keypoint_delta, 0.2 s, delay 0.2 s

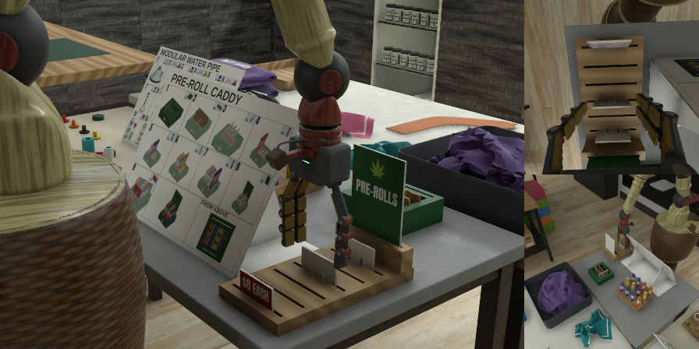R 87 523 1083, 0 100 0, -61 0 79, 98. Base. Camera 598, 0 35 94, 100 0 0

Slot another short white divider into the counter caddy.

R500510500475501531524501468
